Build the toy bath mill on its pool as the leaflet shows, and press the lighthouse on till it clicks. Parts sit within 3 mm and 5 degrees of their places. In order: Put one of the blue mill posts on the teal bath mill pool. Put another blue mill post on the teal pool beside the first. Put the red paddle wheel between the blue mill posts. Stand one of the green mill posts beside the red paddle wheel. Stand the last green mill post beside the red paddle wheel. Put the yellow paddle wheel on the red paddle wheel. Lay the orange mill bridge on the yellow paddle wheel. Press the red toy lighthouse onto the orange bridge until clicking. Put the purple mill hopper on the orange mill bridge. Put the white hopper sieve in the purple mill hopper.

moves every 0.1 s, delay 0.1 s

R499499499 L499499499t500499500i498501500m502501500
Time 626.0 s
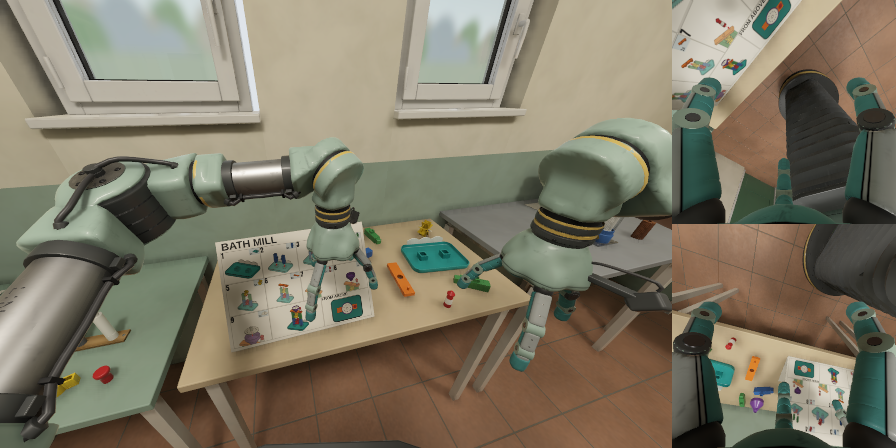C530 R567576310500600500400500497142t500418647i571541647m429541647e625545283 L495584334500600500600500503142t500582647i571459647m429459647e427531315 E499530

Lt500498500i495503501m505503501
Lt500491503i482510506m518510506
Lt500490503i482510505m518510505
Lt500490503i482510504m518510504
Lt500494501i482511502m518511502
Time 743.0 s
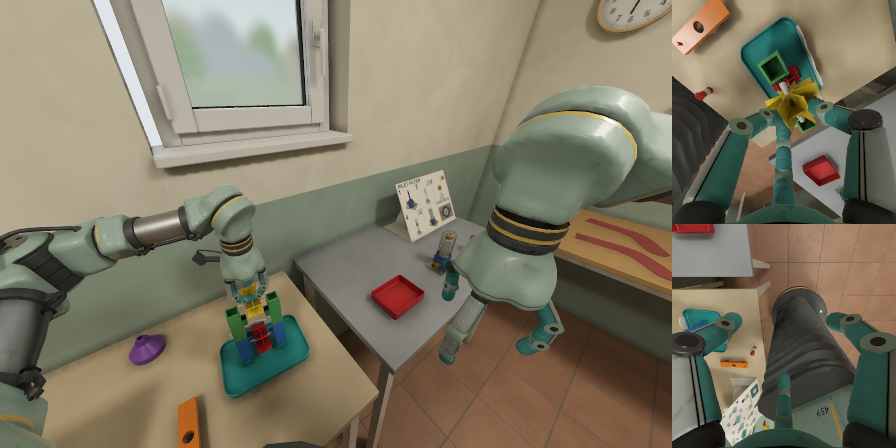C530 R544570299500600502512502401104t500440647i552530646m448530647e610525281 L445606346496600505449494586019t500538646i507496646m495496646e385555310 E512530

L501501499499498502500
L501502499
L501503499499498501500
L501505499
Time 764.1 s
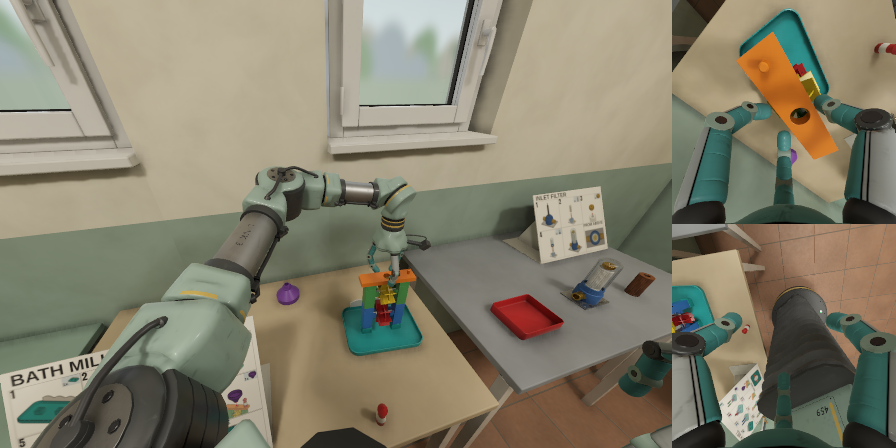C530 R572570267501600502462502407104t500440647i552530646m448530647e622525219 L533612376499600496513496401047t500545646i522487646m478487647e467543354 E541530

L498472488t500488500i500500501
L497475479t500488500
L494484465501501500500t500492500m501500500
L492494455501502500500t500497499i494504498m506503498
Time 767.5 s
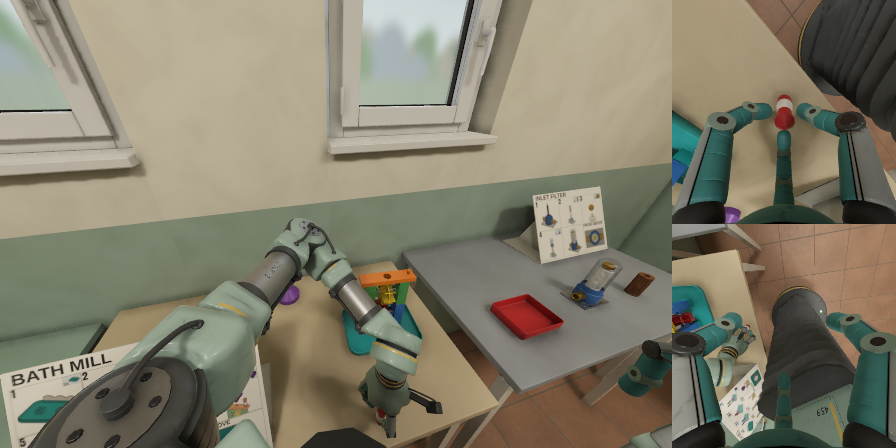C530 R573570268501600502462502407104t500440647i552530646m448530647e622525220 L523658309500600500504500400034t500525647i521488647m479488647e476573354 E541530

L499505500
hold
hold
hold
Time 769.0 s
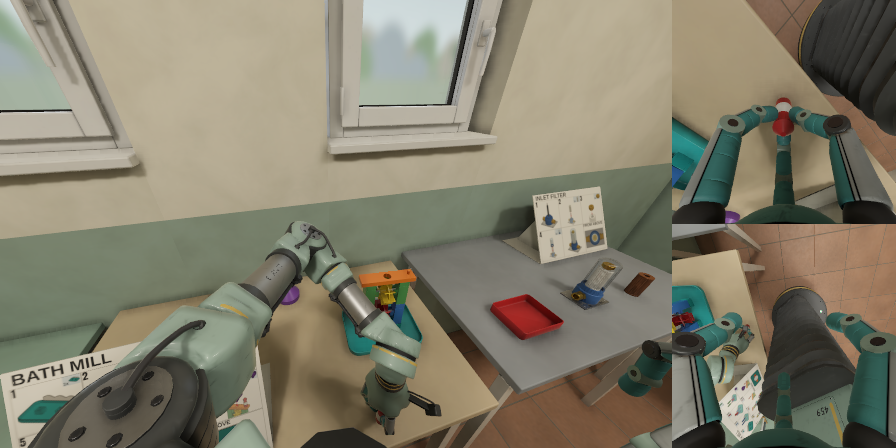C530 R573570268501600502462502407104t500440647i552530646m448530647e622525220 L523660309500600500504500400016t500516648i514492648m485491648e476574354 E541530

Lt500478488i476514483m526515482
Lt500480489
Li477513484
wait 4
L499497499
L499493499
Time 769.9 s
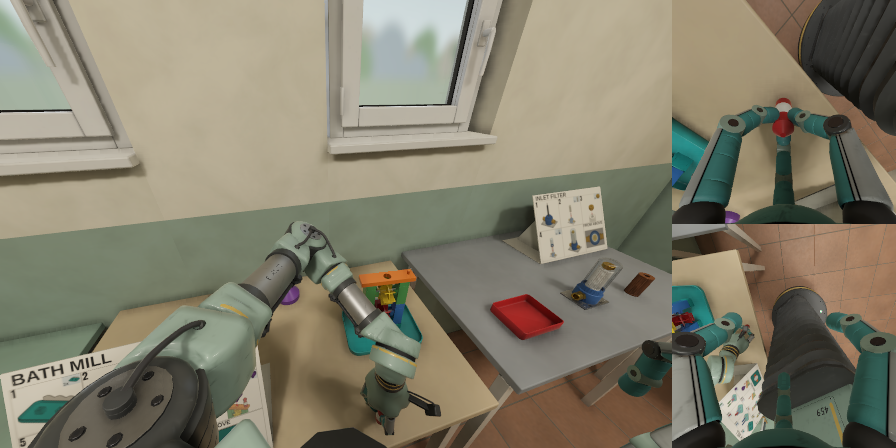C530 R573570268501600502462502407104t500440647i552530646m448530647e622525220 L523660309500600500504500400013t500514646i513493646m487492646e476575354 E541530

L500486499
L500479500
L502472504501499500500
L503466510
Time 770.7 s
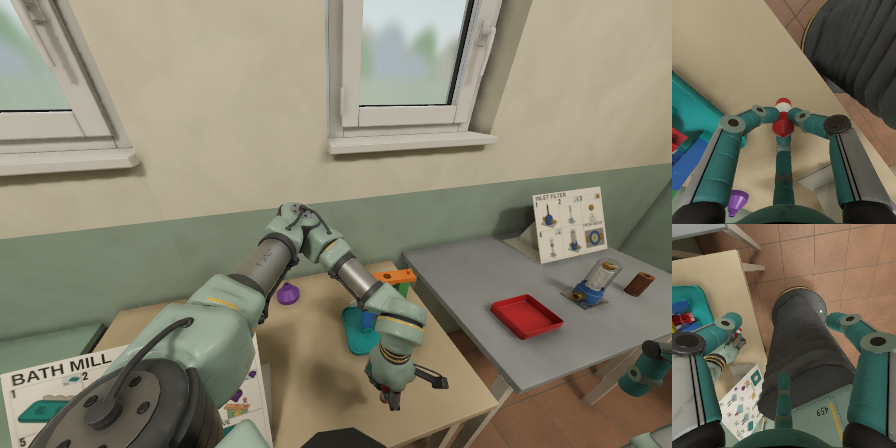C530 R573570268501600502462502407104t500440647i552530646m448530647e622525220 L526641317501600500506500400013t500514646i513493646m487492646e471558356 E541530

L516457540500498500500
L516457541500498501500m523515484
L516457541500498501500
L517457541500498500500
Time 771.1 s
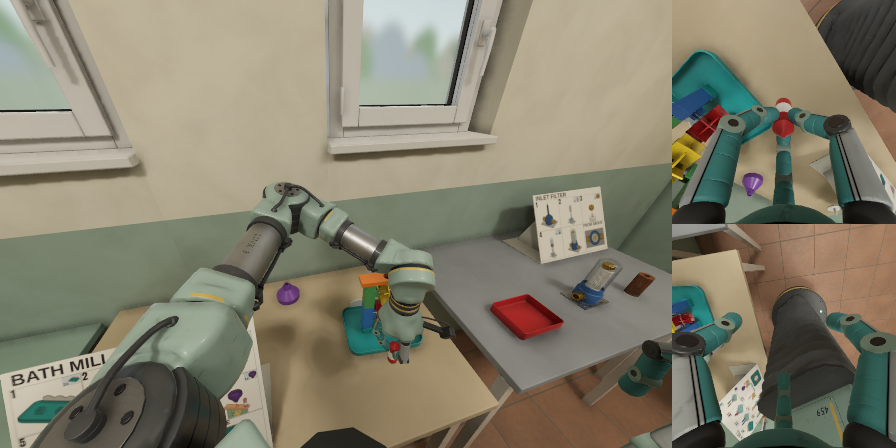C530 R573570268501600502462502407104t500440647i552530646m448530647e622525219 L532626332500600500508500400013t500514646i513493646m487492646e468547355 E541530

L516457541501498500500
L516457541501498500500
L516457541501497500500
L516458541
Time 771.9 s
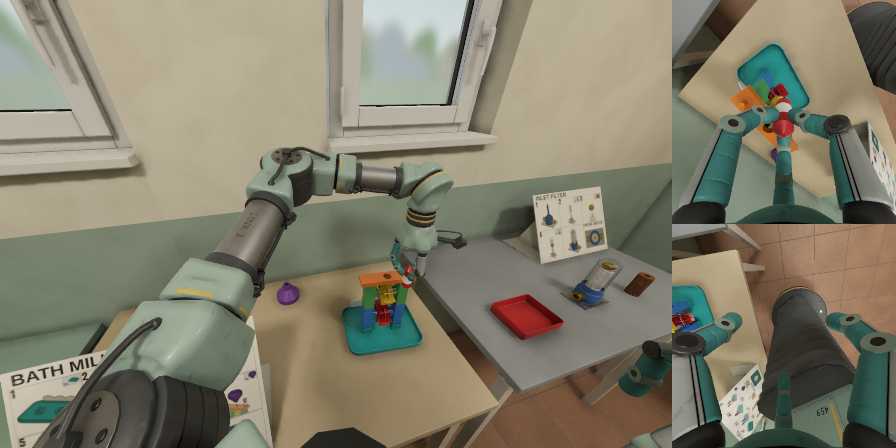C530 R572570267501600502462502407104t500440647i552530646m448530647e622525219 L545595363500600499514499401013t500514646i513493646m487492646e476531350 E541530

L510482528
L508495520501498500500
L504508512
L501516504
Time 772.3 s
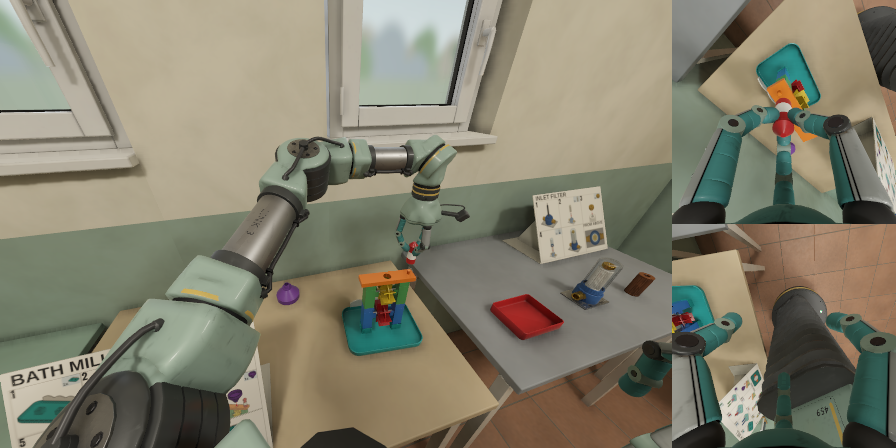C530 R572570267501600502462502407104t500440647i552530646m448530647e621525219 L549590373500600500516500401013t500514646i513493646m487492646e482530348 E541530

L500517500
L499512499
L499506499
hold
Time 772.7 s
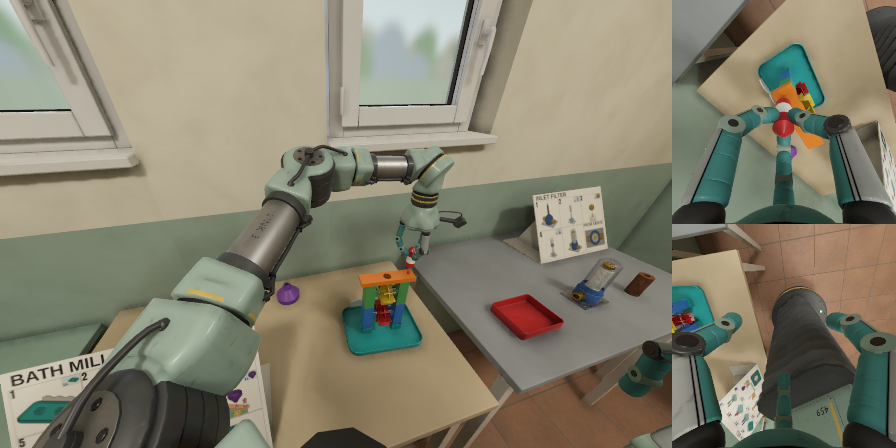C530 R572570267501600502462502407104t500440647i552530646m448530647e622525219 L549595374500600500516500401013t500514646i513493646m487492646e482533349 E541530

L499500498
hold
hold
hold
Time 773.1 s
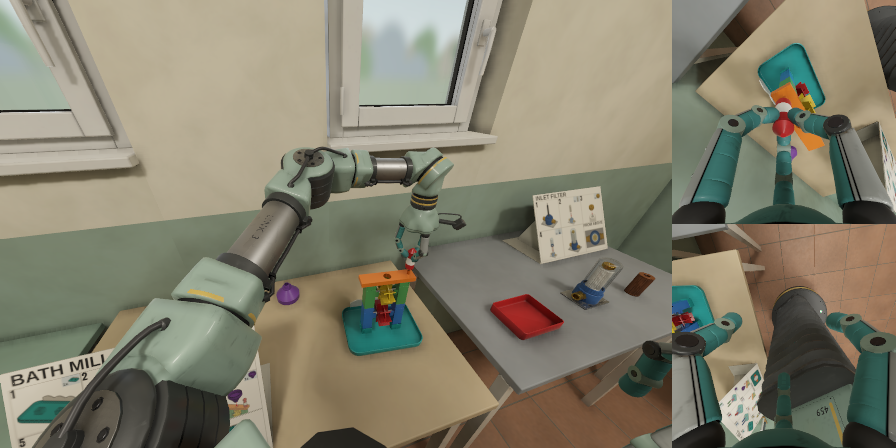C530 R572570267501600502462502407104t500440647i552530646m448530647e622525219 L549596374500600500516500401013t500514646i513493646m487492646e482533349 E541530

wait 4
L498500499
L498501498
L499503498
L499504497
L499505498
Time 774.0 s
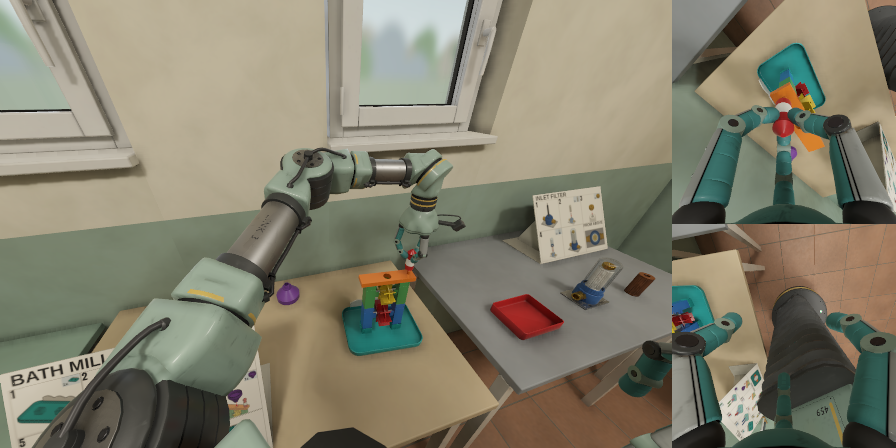C530 R572570267501600502462502407104t500440647i552530646m448530647e622525219 L549597374500600500516500401013t500514646i513493646m487492646e482534349 E541530

L499505498
L499504498
hold
L499501499
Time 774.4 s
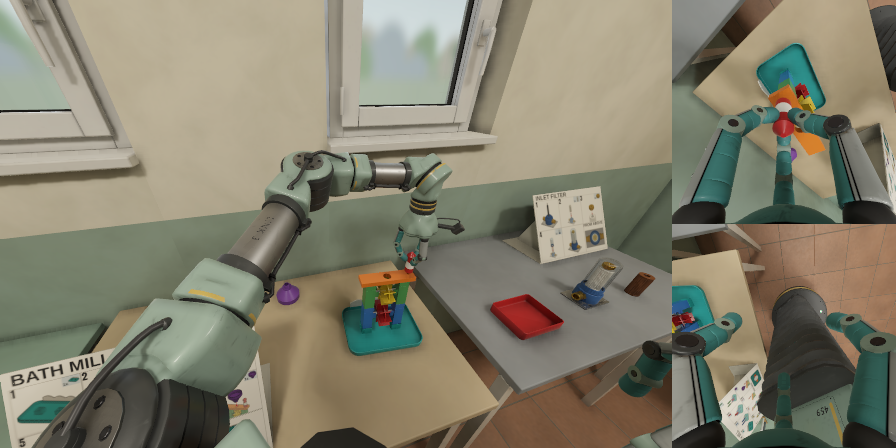C530 R572570267501600502462502407104t500440647i552530646m448530647e622525219 L549599373500600500516500401013t500514646i513493646m487492646e481535350 E541530

L499499499499500500500
hold
hold
Li476512484m523516484
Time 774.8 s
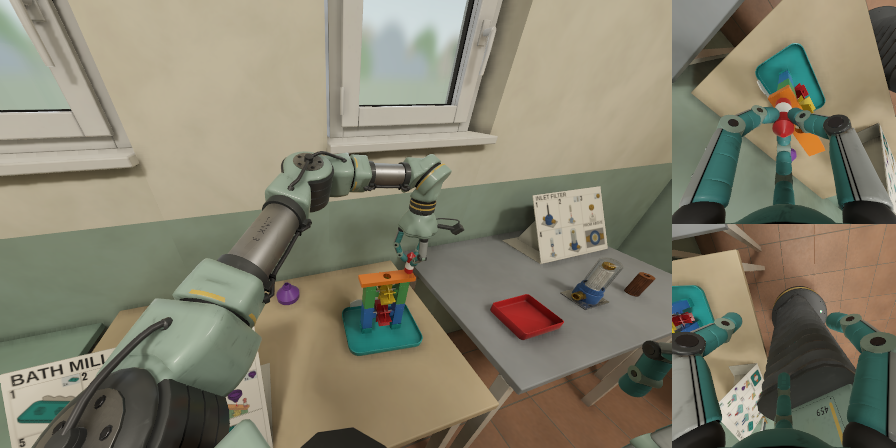C530 R572570267501600502462502407104t500440647i552530646m448530647e622525219 L549599373500600499516499401013t500514646i513493646m487492646e482535350 E541530

hold
hold
L499500499
L499501499
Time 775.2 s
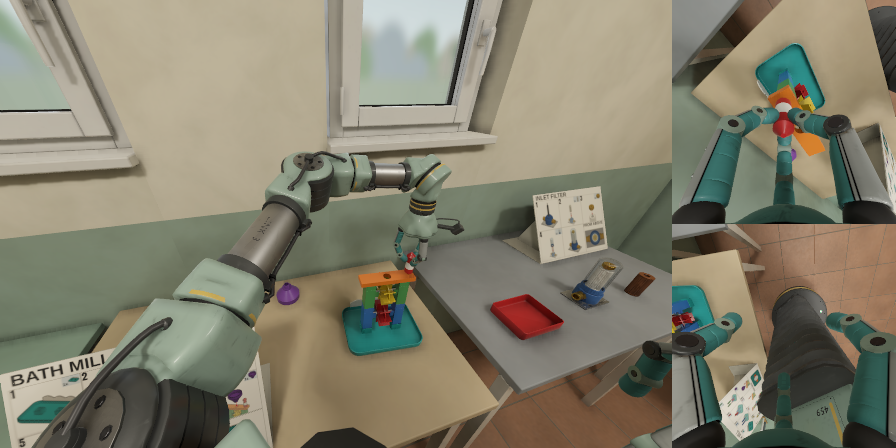C530 R572570267501600502462502407104t500440647i552530646m448530647e622525219 L549599373500600499516499401013t500514646i512492646m486493646e482535350 E541530

L499504499
L499505499i478514484m524514484
L499506498
L499506498
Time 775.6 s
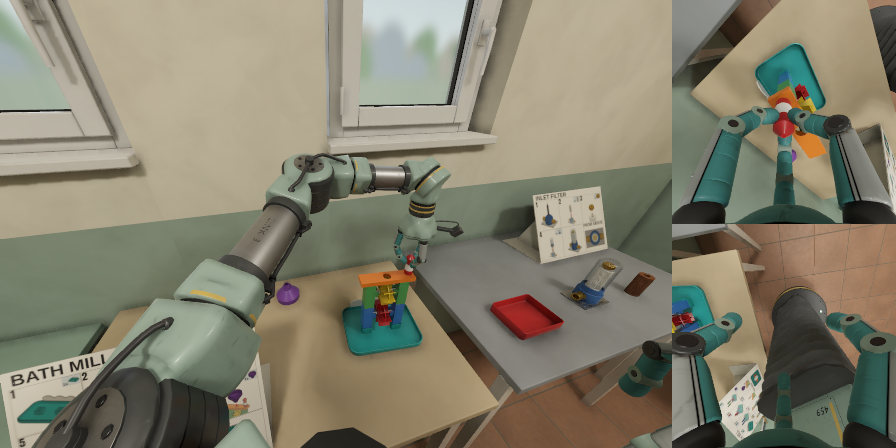C530 R572570267501600502462502407104t500440647i552530646m448530647e622525219 L549601373500600499516499401013t500514646i512492646m486493646e482537350 E541530

L499507498
L499509499t499479488i475516481m527515480
L499511499t499477486i472517478m530517477
L498512500t499474483i470519474m532518474
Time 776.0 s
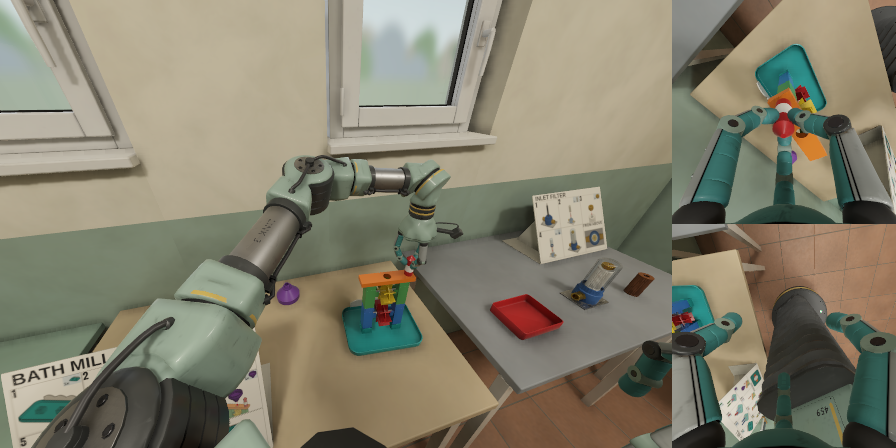C530 R573570268501600502462502407104t500440647i552530646m448530647e622525220 L549602374501600500516500401012t500513646i512492646m487493646e482537351 E541530

L498512500500500501500i470518475m532518474
L498511500
L498508499
L497504500
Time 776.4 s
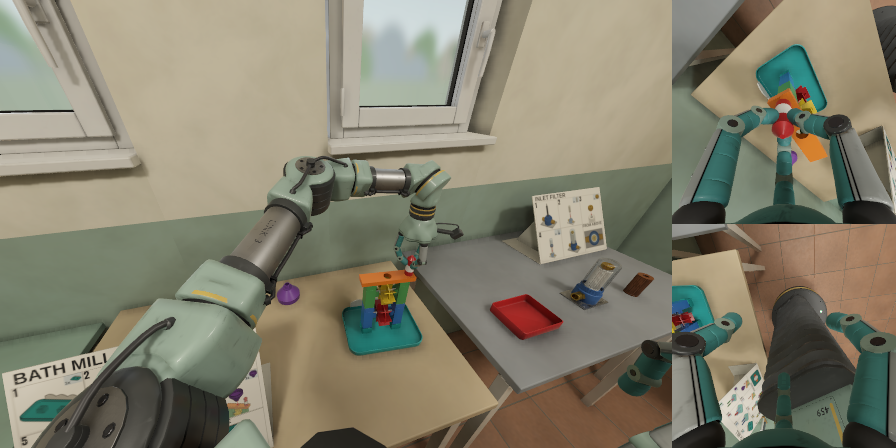C530 R573570268501600502462502407104t500440647i552530646m448530647e622525220 L549602374500600500516500401012t500513645i512492645m487493646e482538351 E541530

L497501500
L497498499
L498496499
L498495498
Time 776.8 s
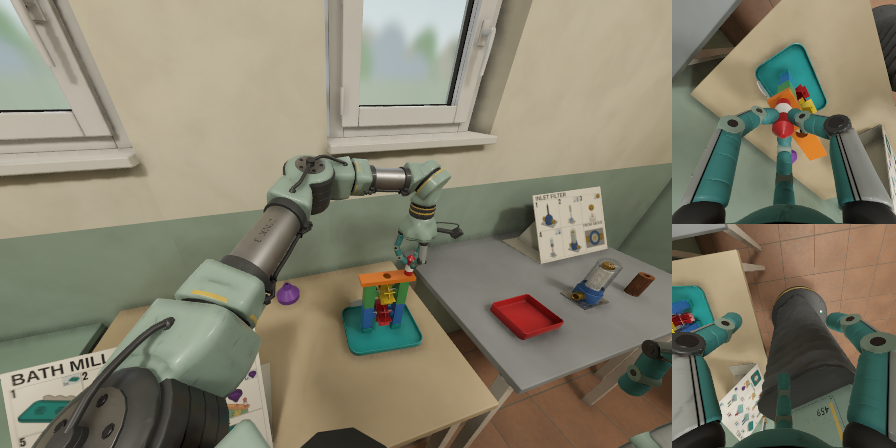C530 R573570268501600502462502407104t500440647i552530646m448530647e622525219 L549602374500600500516500401012t500513646i512492646m487493646e482537350 E541530

Lt500477486i472517479m530517478
L499496498t500482490i478514485m524513484
hold
hold
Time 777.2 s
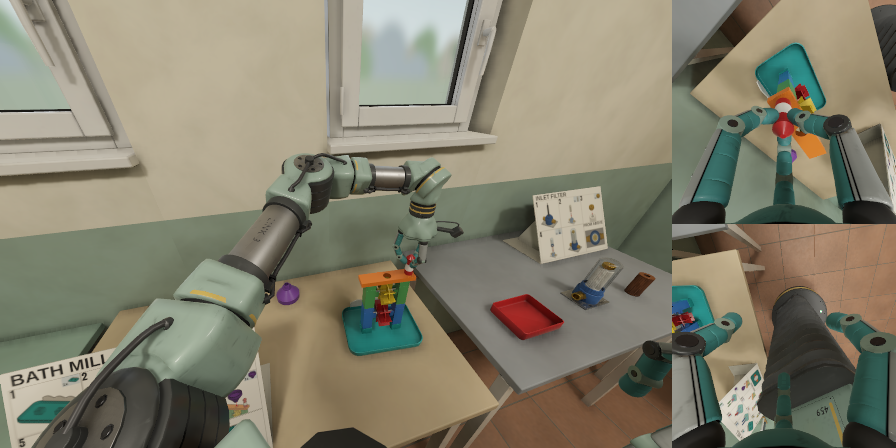C530 R572570267501600502462502407104t500440647i552530646m448530647e622525219 L549601373500600500516500401013t500513646i512492646m487493646e482536350 E541530

Lm525514483
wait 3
L499500498
L499501498500500501500
L499502499
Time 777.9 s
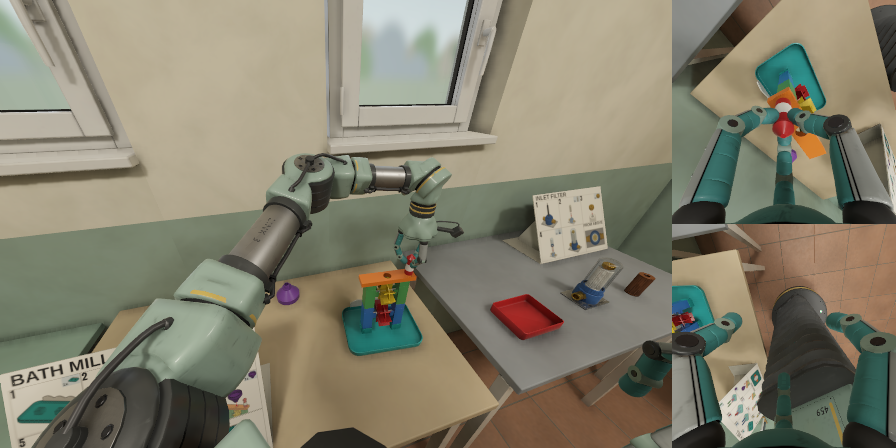C530 R572570267501600502462502407104t500440647i552530646m448530647e622525219 L549601373500600500516500401013t500513646i512492646m487493646e482536350 E541530

L500501499501500501500
L500501499501500501500
hold
Lt500480488i477515483m526514481
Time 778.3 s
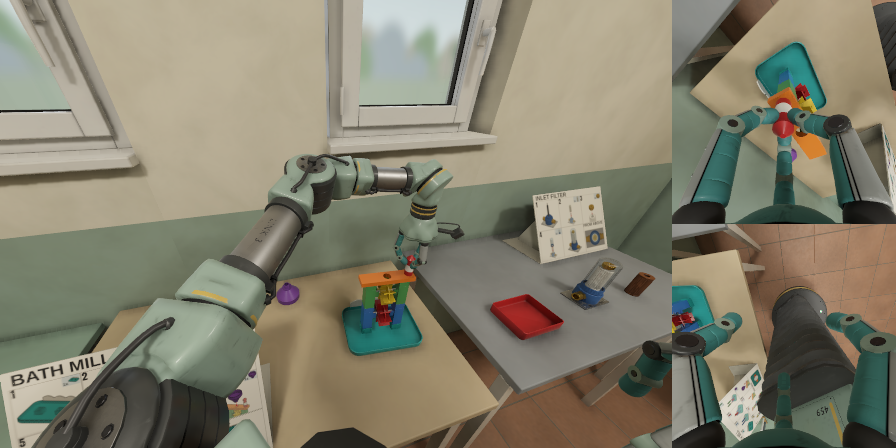C530 R572570267501600502462502407104t500440647i552530646m448530647e622525219 L549602373498600500516501401013t500513646i512492646m487493646e483536350 E541530

Lt500477486i474516480m529516478
Lt500475484i471518477m532518475
Lt500474483i470518475m533518473
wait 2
Lt500508499i502499498m500500497
Lt500518503i511494502m489494502
Lt500518503i512493502m489493502
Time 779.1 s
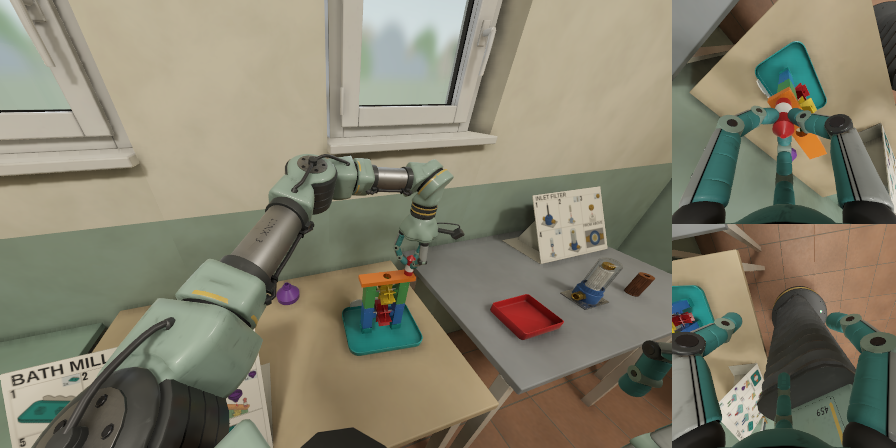C530 R572570267501600502462502407104t500440647i552530646m448530647e622525219 L549602374498600500516501401019t500519645i514491645m485493645e483537350 E541530

Lt500522504i515490504m485490504
L499498498t500520501i514492502m486491502
Lt500519499i514492501m487492501
Lt500518498i513493500m488493500
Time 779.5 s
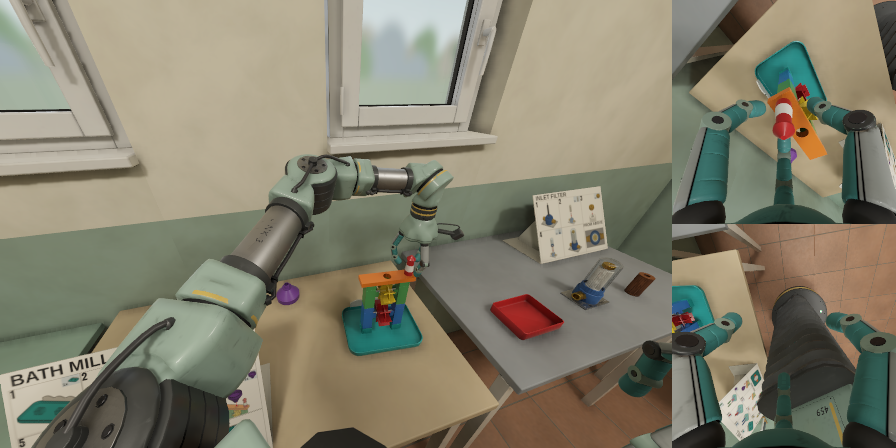C530 R572570267501600502462502407104t500440647i552530646m448530647e622525219 L549602373498600500516501401057t500542649i529482648m470483649e483537350 E541530

Lt500515498i513493500m488493500
Li513493499m488493499
Li513493498m488493498
Li510495498m490494498
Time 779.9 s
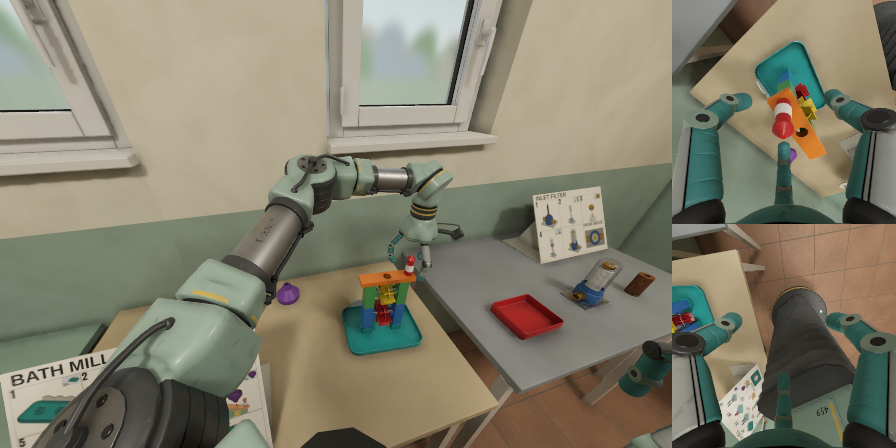C530 R572570267501600502462502407104t500440647i552530646m448530647e622525219 L549602373498600500516501401090t500559647i544474648m457475649e483537350 E541530

hold
hold
L499495499
L499489499
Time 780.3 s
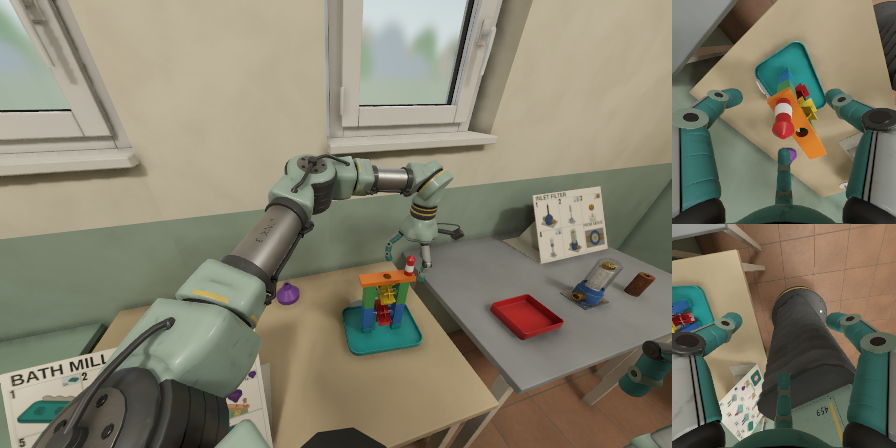C530 R572570267501600502462502407104t500440647i552530646m448530647e622525219 L549602373498600500516501401102t500559647i552470647m449471647e483537350 E541530

L499481499
L498475498
L495471500500499500500
L489470502500496500500
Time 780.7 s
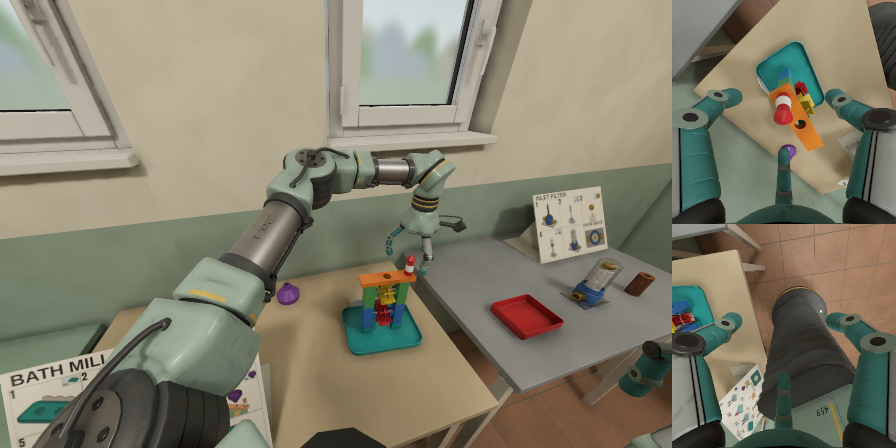C530 R572570267501600502462502407104t500440647i552530646m448530647e622525219 L548594373498600500516501401103t500559647i552470647m449470647e482532349 E541530

L478475506500492500500
L467481509500488500500
L455490514500484500500
L448498516500480500500
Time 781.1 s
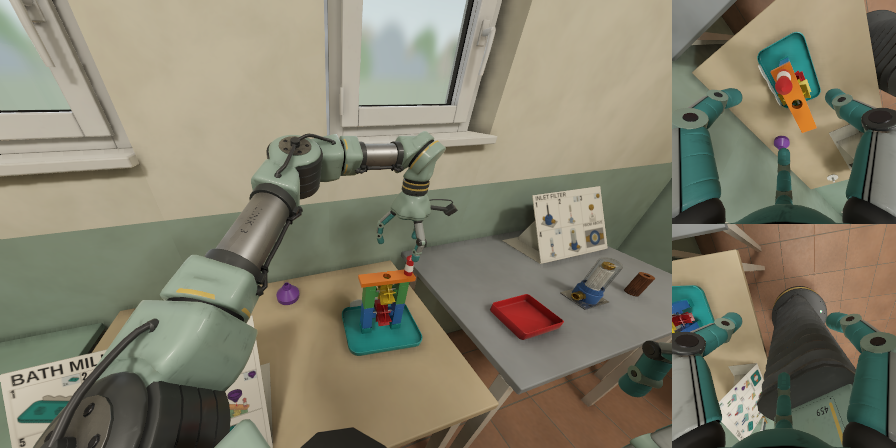C530 R572570267501600502462502407104t500440647i552530646m448530647e621525219 L540587376498600500527501404103t500559647i552470647m449470647e477528349 E541530

L445507517500478500500
L446514516500478500500
L448522515501478500500
L451528514501478500500
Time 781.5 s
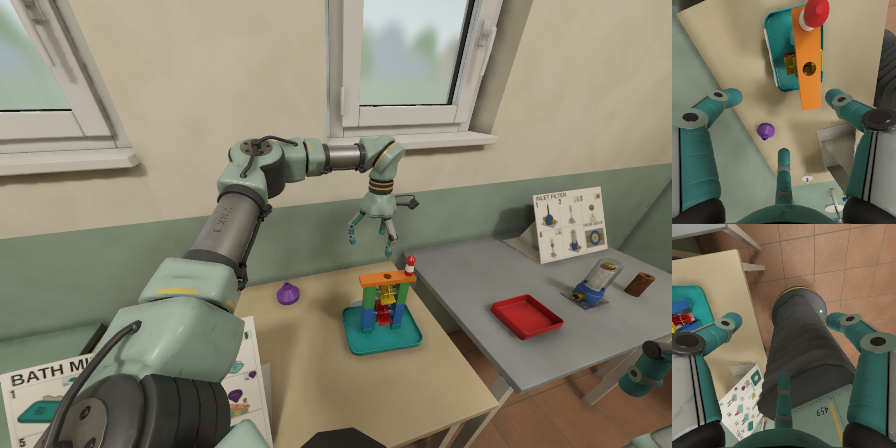C530 R573570267501600502462502407104t500440647i552530646m448530647e622525219 L519592383499600500555501416103t500559647i552470647m449470647e456531352 E541530

L452533514500478500500
L453535514500478500500
L453535514500478500500
L453535513501479500500
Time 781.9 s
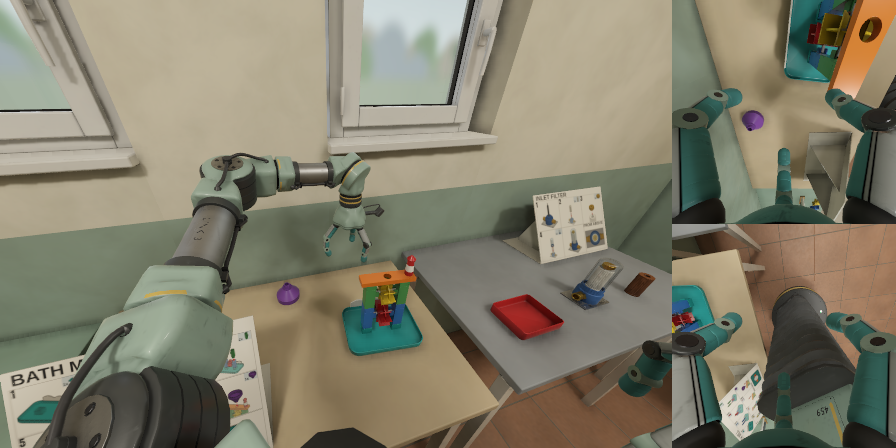C530 R573570267501600502462502407104t500440647i552530646m448530647e622525219 L503603388499600500574501433103t500559647i552470647m449470647e444537353 E541530

L453534513501479500500
L453535513501478500500
L454534514500478500500
L454535514500478500500
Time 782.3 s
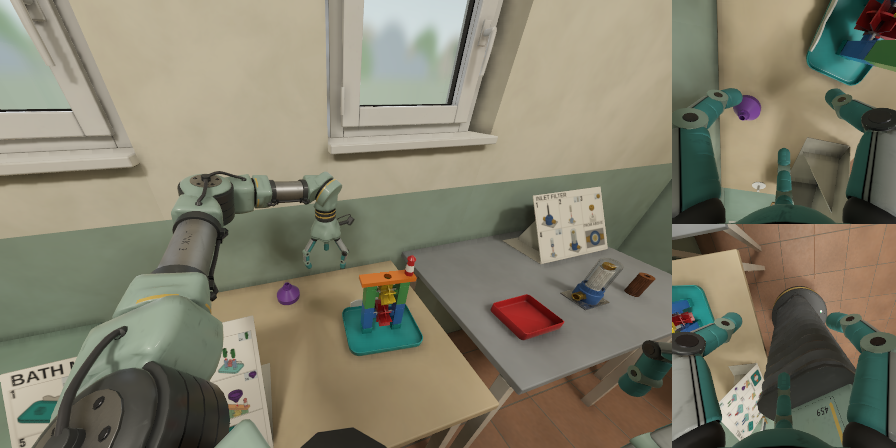C530 R573570267501600502462502407104t500440647i552530646m448530647e622525219 L484618395499600500591501459103t500559647i552470647m449470647e429548351 E541530

L454534514500478500500
L453535513501478500500
L453534513501478500500
L454534513501479500500
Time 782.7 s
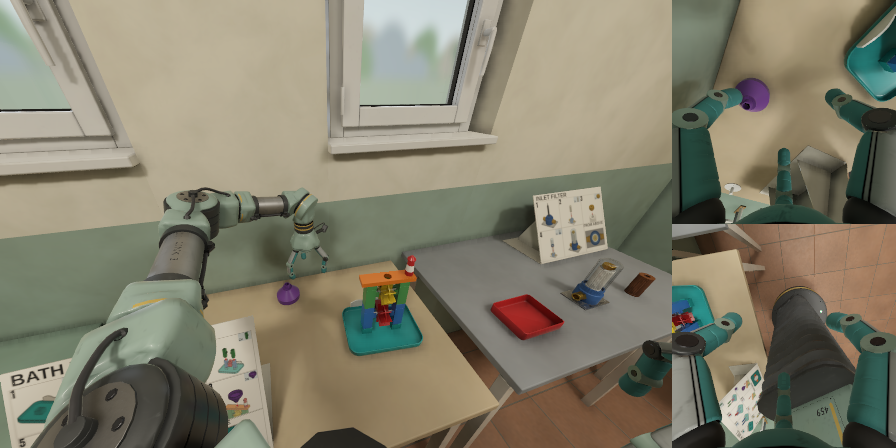C530 R573570267501600502462502407104t500440647i552530646m448530647e622525219 L469630399499600500598501482103t500559647i552470647m449470647e423554349 E541530

L457534513501480500500
L462534511501482500500
L470532508500486500500
L479528506500490500500
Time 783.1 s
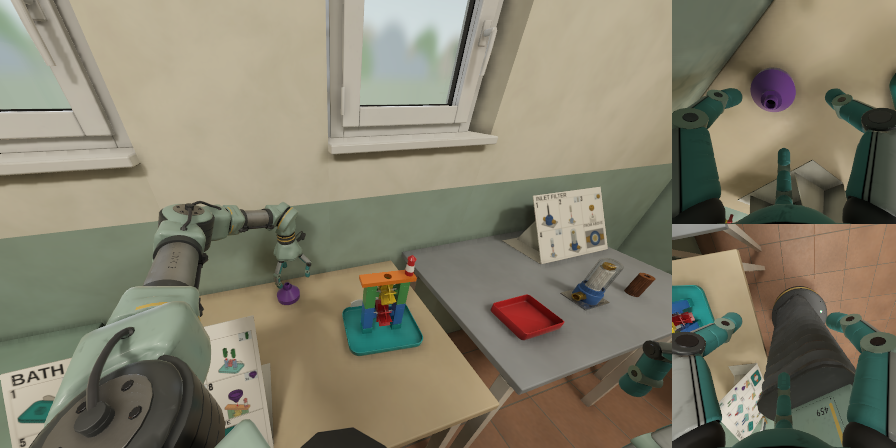C530 R573570267501600502462502407104t500440647i552530646m448530647e622525219 L453643404499600500600501508103t500559647i552470647m449470647e419560347 E541530

L488520503501494500500
L495513500
L499506498
hold
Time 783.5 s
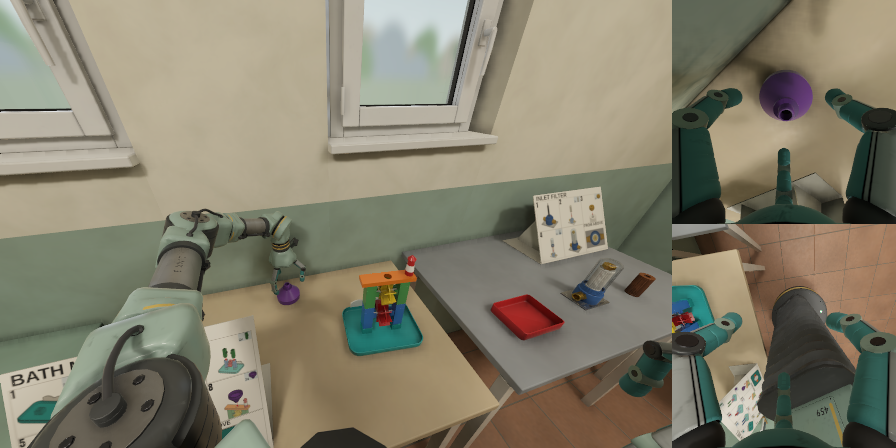C530 R573570267501600502462502407104t500440647i552530646m448530647e622525219 L449652406499600500599501515103t500559647i552470647m449470647e419565347 E541530

hold
hold
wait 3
L501497498
hold
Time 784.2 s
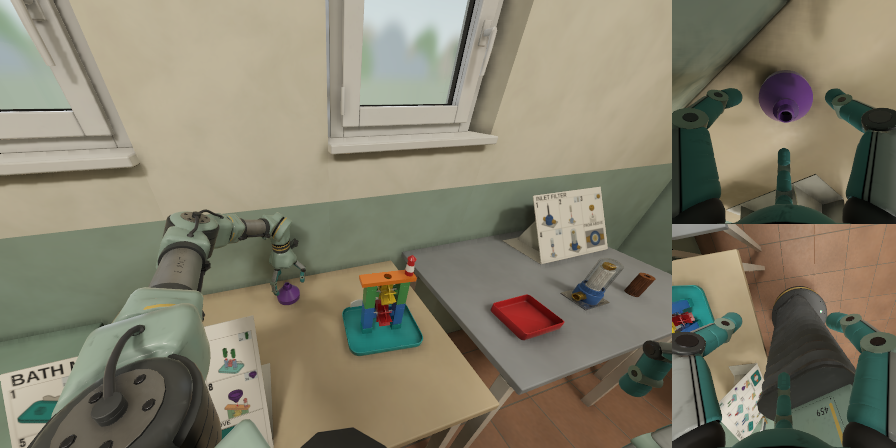C530 R573570267501600502462502407104t500440647i552530646m448530647e622525219 L449652406499600500599501515103t500559647i552470647m449470647e419565347 E541530

hold
hold
L501501498
L501504498
L501510498
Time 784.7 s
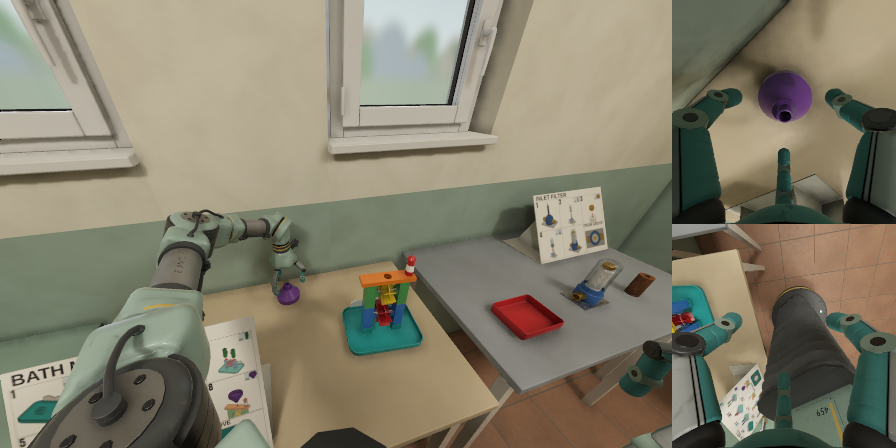C530 R573570267501600502462502407104t500440647i552530646m448530647e622525219 L449652406499600500599501515103t500559647i552470647m449470647e419565348 E541530

L500514499
L500519499500500499500
L500521498
L501521498
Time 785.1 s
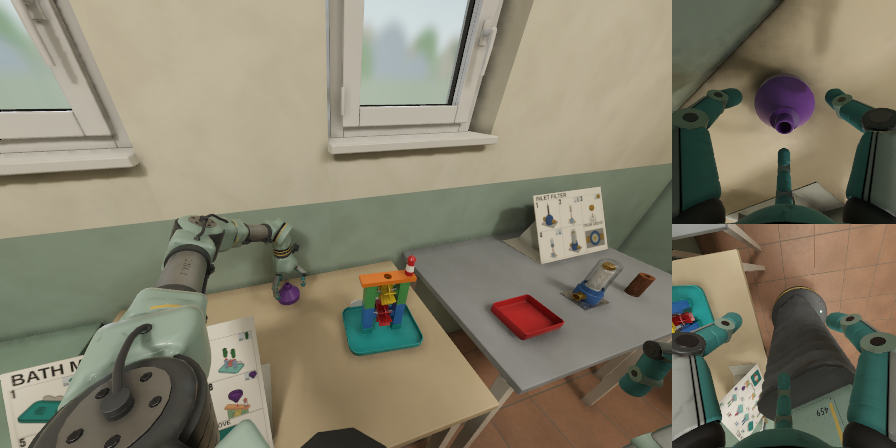C530 R573570267501600502462502407104t500440647i552530646m448530647e622525219 L450658406500600500599500515103t500559647i552470647m449470647e421567348 E541530

L500519498
L500516498
L500512498
L500508498
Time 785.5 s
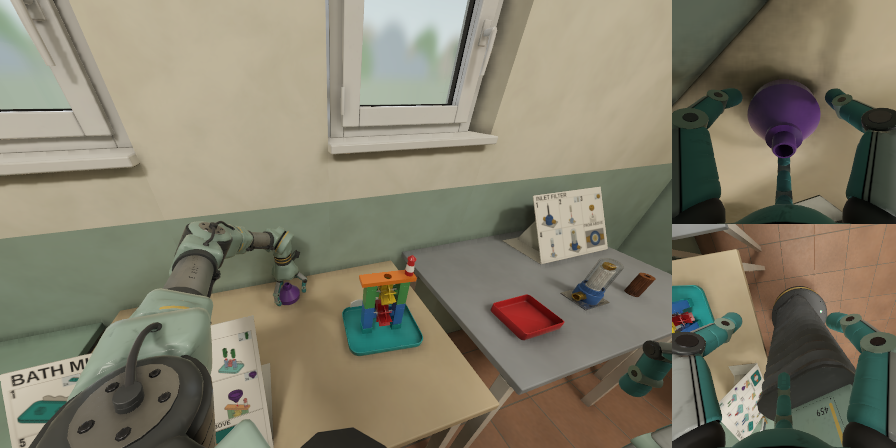C530 R573570267501600502462502407104t500440647i552530646m448530647e622525219 L450666406500600500599500515103t500559647i552470647m449470647e424572349 E541530

L500504499
hold
hold
hold
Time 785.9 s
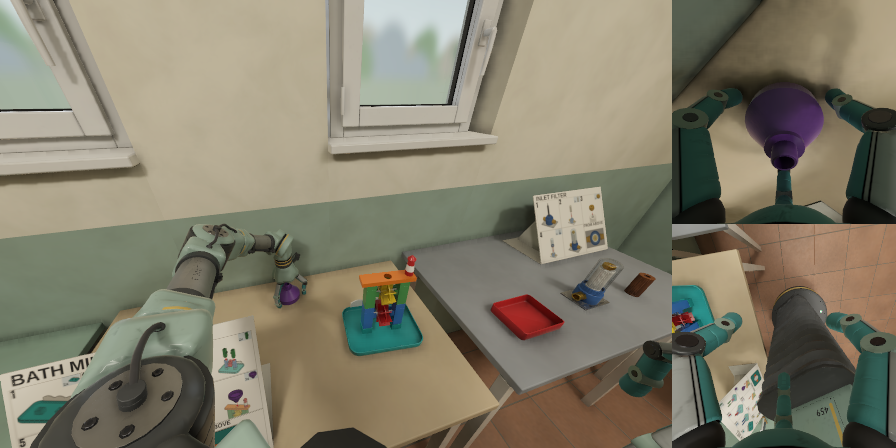C530 R573570267501600502462502407104t500440647i552530646m448530647e622525219 L450668406500600500599500515103t500559647i552470647m449470647e425573349 E541530

L501499498
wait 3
Lt500493500i496502500m503502500
Lt500492500m504502500
Lt500494500i495503500
